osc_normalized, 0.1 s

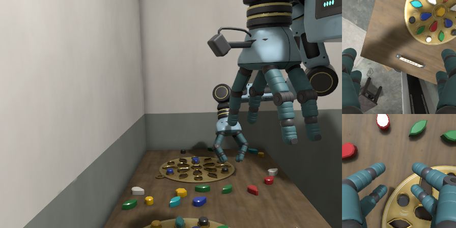R 207 -339 72, 11 40 -91, 96 -26 0, 35, tips 19 -26 131, 19 26 131, -19 26 131, -19 -26 131. L 431 137 289, 0 0 -100, 0 -100 0, 112, tips 19 66 131, 19 -66 131, -19 -66 131, -19 66 131. Base. Camera 702 488 374, -33 -93 -15, -94 33 -4

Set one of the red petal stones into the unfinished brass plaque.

[0.003, 0.125, -0.003, -0.005, 0.001, 0.027, 0.36, 0.000, 0.000, 0.000, 0.000, 0.000, 0.000, 0.000, 0.000, 0.000, 0.000, 0.000, 0.000, -0.001, 0.003, 0.000, 0.000, 0.000, 0.000, -1.00, 0.000, 0.000, 0.000, 0.000, 0.000, 0.000, 0.000, 0.000, 0.000, 0.000, 0.000, 0.000, 0.000, 0.000, 0.000]
